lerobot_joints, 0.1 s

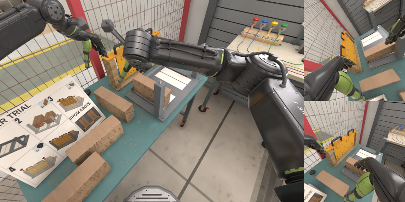R joints 89 10 -80 96 50 -88 122, 529 92 346, 15 48 -86, 89 -45 -10, 93, tips 15 -7 124, 21 101 126, 4 101 125, -13 101 122, -27 98 106. L joints 98 44 -86 75 91 -68 6, 609 240 354, -9 2 -100, -90 43 9, 93, tips 15 8 124, 21 -101 126, 4 -101 125, -13 -101 122, -27 -98 106. Torso joints 456. Base. Head 0 50. Camera 101 2 680, 64 0 -77, 0 -100 0
{"right_j1.pos": 88.9, "right_j2.pos": 9.8, "right_j3.pos": -80.5, "right_j4.pos": 95.6, "right_j5.pos": 49.9, "right_j6.pos": -87.9, "right_j7.pos": 121.5, "right_grip.pos": 96, "right_thumb_x.pos": 14.6, "right_thumb_y.pos": -6.8, "right_thumb_z.pos": 124.1, "right_index_x.pos": 21.1, "right_index_y.pos": 100.5, "right_index_z.pos": 125.8, "right_middle_x.pos": 3.9, "right_middle_y.pos": 101.0, "right_middle_z.pos": 125.5, "right_ring_x.pos": -12.9, "right_ring_y.pos": 101.2, "right_ring_z.pos": 122.1, "right_little_x.pos": -27.3, "right_little_y.pos": 97.9, "right_little_z.pos": 105.6, "left_j1.pos": 97.6, "left_j2.pos": 44.2, "left_j3.pos": -86.4, "left_j4.pos": 75.1, "left_j5.pos": 90.6, "left_j6.pos": -68.1, "left_j7.pos": 6.1, "left_grip.pos": 97, "left_thumb_x.pos": 14.8, "left_thumb_y.pos": 7.7, "left_thumb_z.pos": 124.3, "left_index_x.pos": 20.8, "left_index_y.pos": -100.9, "left_index_z.pos": 125.6, "left_middle_x.pos": 4.1, "left_middle_y.pos": -100.7, "left_middle_z.pos": 125.4, "left_ring_x.pos": -13.0, "left_ring_y.pos": -101.0, "left_ring_z.pos": 121.9, "left_little_x.pos": -27.1, "left_little_y.pos": -97.9, "left_little_z.pos": 105.6, "t1.pos": 456.0, "forward.pos": 0.0, "left.pos": 0.0, "turn_left.pos": 0.0, "pan.pos": 0.0, "tilt.pos": 50.0}

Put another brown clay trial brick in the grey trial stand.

{"right_j1.pos": 85.8, "right_j2.pos": 2.5, "right_j3.pos": -82.4, "right_j4.pos": 89.4, "right_j5.pos": 45.4, "right_j6.pos": -89.3, "right_j7.pos": 128.8, "right_grip.pos": 96, "right_thumb_x.pos": 14.7, "right_thumb_y.pos": -6.8, "right_thumb_z.pos": 124.1, "right_index_x.pos": 21.0, "right_index_y.pos": 100.5, "right_index_z.pos": 125.8, "right_middle_x.pos": 4.0, "right_middle_y.pos": 101.2, "right_middle_z.pos": 125.5, "right_ring_x.pos": -12.8, "right_ring_y.pos": 101.4, "right_ring_z.pos": 122.0, "right_little_x.pos": -28.0, "right_little_y.pos": 101.1, "right_little_z.pos": 103.8, "left_j1.pos": 94.1, "left_j2.pos": 42.4, "left_j3.pos": -85.0, "left_j4.pos": 65.2, "left_j5.pos": 93.9, "left_j6.pos": -68.4, "left_j7.pos": -10.2, "left_grip.pos": 97, "left_thumb_x.pos": 14.8, "left_thumb_y.pos": 7.6, "left_thumb_z.pos": 124.3, "left_index_x.pos": 20.8, "left_index_y.pos": -100.9, "left_index_z.pos": 125.6, "left_middle_x.pos": 4.2, "left_middle_y.pos": -100.5, "left_middle_z.pos": 125.3, "left_ring_x.pos": -12.9, "left_ring_y.pos": -101.2, "left_ring_z.pos": 121.9, "left_little_x.pos": -27.5, "left_little_y.pos": -100.4, "left_little_z.pos": 104.1, "t1.pos": 456.2, "forward.pos": 0.0, "left.pos": 0.0, "turn_left.pos": 0.0, "pan.pos": 0.0, "tilt.pos": 49.9}
